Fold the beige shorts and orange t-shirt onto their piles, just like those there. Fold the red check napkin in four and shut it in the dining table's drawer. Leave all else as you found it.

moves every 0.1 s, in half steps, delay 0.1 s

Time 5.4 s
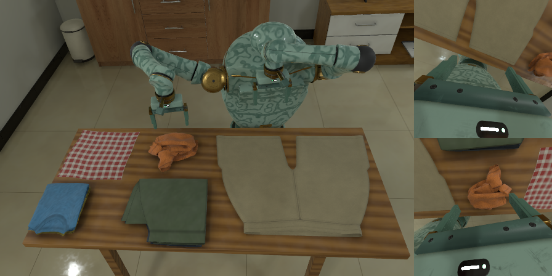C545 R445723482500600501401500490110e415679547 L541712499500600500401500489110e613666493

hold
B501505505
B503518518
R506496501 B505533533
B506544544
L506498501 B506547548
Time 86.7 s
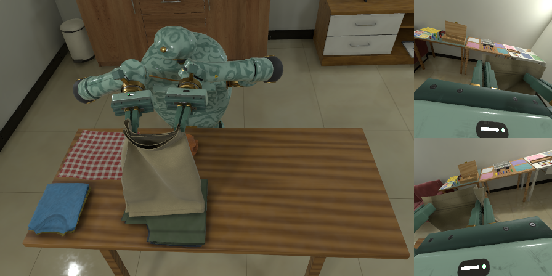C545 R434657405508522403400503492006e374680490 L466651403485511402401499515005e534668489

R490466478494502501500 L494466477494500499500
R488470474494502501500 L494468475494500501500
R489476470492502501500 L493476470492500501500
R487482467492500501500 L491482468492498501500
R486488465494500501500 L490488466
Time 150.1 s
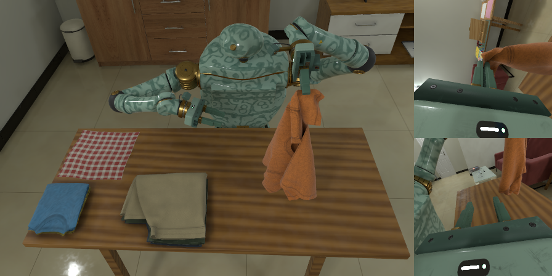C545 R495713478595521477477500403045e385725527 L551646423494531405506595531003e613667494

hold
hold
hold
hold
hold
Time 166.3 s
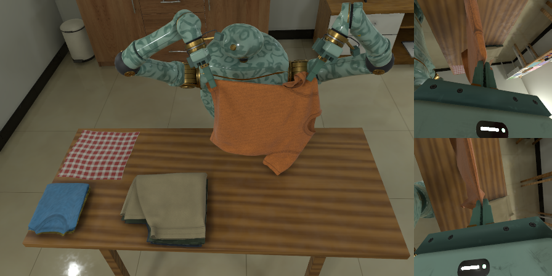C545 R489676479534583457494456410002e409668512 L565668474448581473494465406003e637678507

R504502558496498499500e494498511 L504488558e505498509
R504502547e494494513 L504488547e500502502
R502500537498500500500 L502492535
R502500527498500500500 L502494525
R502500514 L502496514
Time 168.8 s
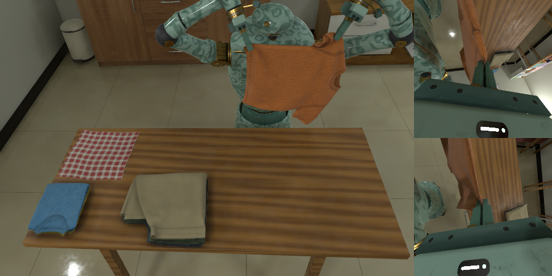C545 R524677532535582454494453412002e442667556 L601665528448581474494466406003e673678549

hold
hold
hold
hold
hold
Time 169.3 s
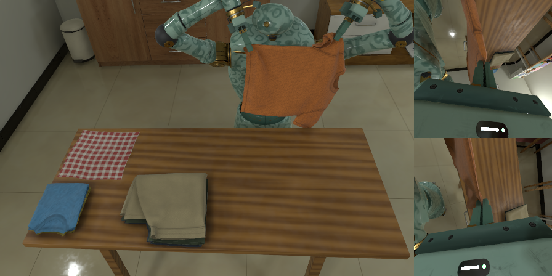C545 R524677532535582454494453412002e442667556 L600666527448581474494466406003e673678549

hold
hold
hold
hold
hold
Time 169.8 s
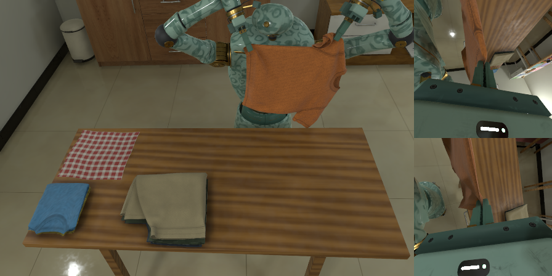C545 R524677532535582454494453412002e442667556 L600665527448581474494466406003e673678549

hold
hold
hold
hold
hold
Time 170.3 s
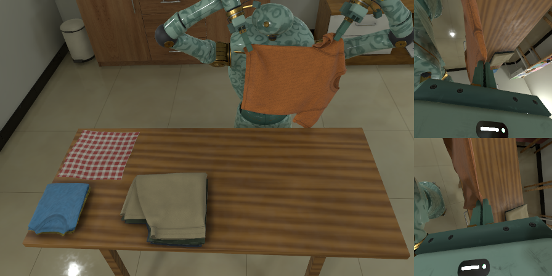C545 R524677532535582454494453412002e442667556 L600665527448581474494466406003e673678549

hold
hold
hold
hold
hold
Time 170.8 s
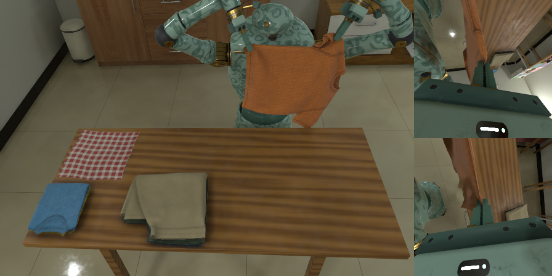C545 R524677532535582454494453412002e442667556 L600665527448581474494466406003e673678549

hold
hold
hold
hold
hold
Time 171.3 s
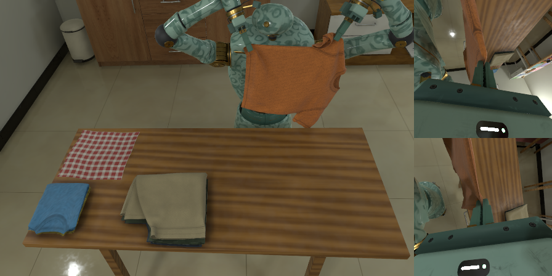C545 R524677532535582454494453412002e442667556 L600665527448581474494466406003e673678549

hold
hold
hold
hold
hold
hold
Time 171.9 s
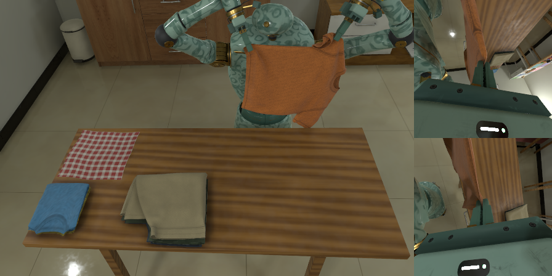C545 R524677532535582454494453412002e442667556 L600665527448581474494466406003e673678549

hold
hold
hold
hold
R499518504 L499516504
R501538504502500500500 L501536508
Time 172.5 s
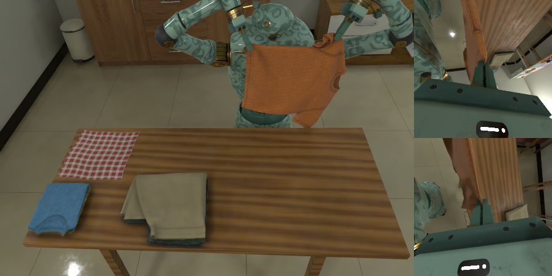C545 R524677532535582454494453412002e442667556 L600666527448581474494466406003e673678549

R501558504504500501500 L501554508
R501572506506500501500 L501564508
R501578506508500501500 L499570508
R499576504508502501500 L499570504
R499568492508502501500 L499566492
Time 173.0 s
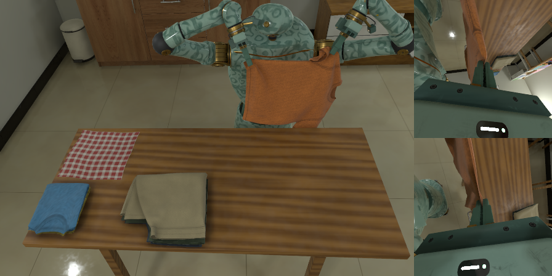C545 R524698533534585459494458409002e437675553 L600685529448581473494466406003e680690552

R498556475506500503500 L498556475
R496538453504500503500 L498538451
R495520434 L495520432
R494512426 L495512424
R492510426498502502500 L495510424
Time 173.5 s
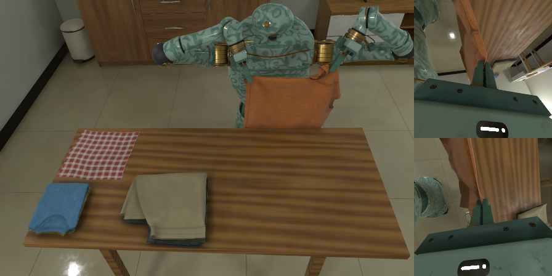C545 R524707522533586462495462408002e437682547 L599694516448582474494466406003e681695550

R492510428 L495512424e488500478
R494514430 L495516424496500499500
R494518430496500501500 L495520424494500501500
R493522432494500501500 L493524424492498501500
R493524434 L494524426492498501500
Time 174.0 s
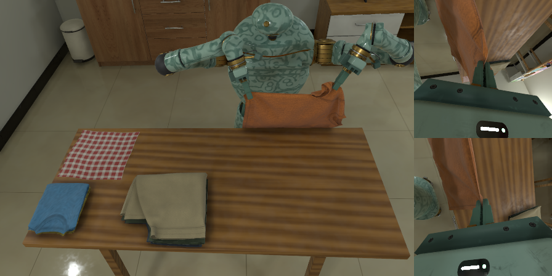C545 R523712502532586461495460408002e439690541 L598699495448581473494464407003e677696543

R493524434494502501500 L494526428492500501500
R495526436 L494528428492500501500
R497526437496500499500 L494530428492500501500
R495528436494500499500 L494530428492500501500
R492530438 L494532428492500501500
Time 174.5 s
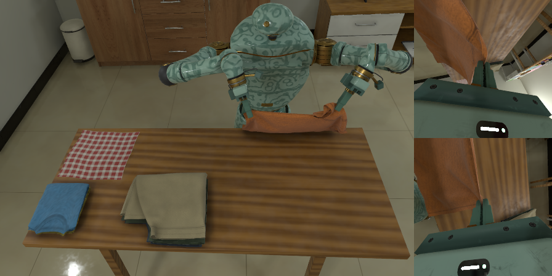C545 R522720484532585458495458410002e442699535 L597708475448579468494459409003e672700536

R494530440494502501500 L496534430492498501500
R494532440492502501500 L495534432492498501500
R494534440492500501500 L494536430490500500500
R494534440490500500500 L494538430488500500500
R496536440488500500500 L495538432486500502500
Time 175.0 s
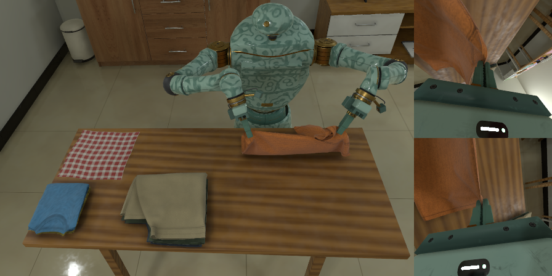C545 R520729467531583454495453412002e446708530 L595718456448576462494453412003e666705529

R496536440487500502500 L495540434486500502500
R494536442487502502500 L497542435487500502500
R493538444490502500500 L497542437487498502500
R495540444490500500500 L495544436486498500500
R495542446488500500500 L495544436486500500500
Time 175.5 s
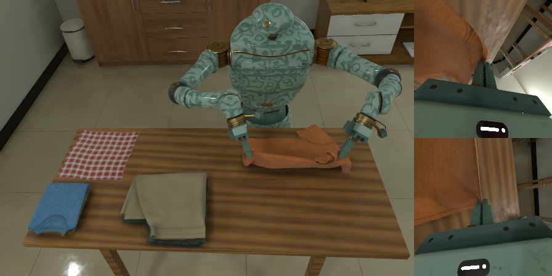C545 R519741451531579447495445416002e450717527 L594730437447571454495443418003e660712523

R495542446488500500500 L496546438487500502500
R495542448490500500500 L496548440487498502500
R497544449489502502500 L496548442486498500500
R496544451487502502500 L495548444486498500500
R495540457490500500500 L497544449488500500500
